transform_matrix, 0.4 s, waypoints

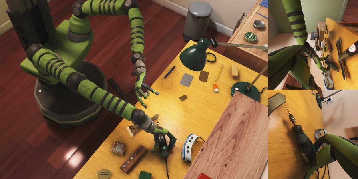R 971 -377 779, 40 -43 -81, 71 70 -2, 83, tips 15 -10 143, 23 87 144, 6 88 144. L 812 -193 898, 85 -25 -47, 12 95 -30, 84, tips 15 28 141, 15 -110 144, 7 -33 81. Camera 1060 -940 2118, -24 51 -82, 89 46 2
right matrix: -0.577 0.714 0.397 0.971 0.568 0.700 -0.433 -0.377 -0.587 -0.024 -0.810 0.779; gripper: 0.083; thumb: 0.015 -0.010 0.143; index: 0.023 0.087 0.144; middle: 0.006 0.088 0.144
left matrix: -0.521 0.118 0.845 0.812 -0.197 0.947 -0.253 -0.193 -0.831 -0.298 -0.470 0.898; gripper: 0.084; thumb: 0.015 0.028 0.141; index: 0.015 -0.110 0.144; middle: 0.007 -0.033 0.081

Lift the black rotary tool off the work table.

right matrix: -0.581 0.715 0.388 0.971 0.572 0.699 -0.429 -0.377 -0.578 -0.028 -0.815 0.769; gripper: 0.070; thumb: 0.015 -0.005 0.144; index: 0.023 0.079 0.144; middle: 0.006 0.080 0.144
left matrix: -0.521 0.118 0.846 0.813 -0.197 0.947 -0.253 -0.194 -0.831 -0.298 -0.470 0.897; gripper: 0.085; thumb: 0.015 0.027 0.141; index: 0.016 -0.110 0.144
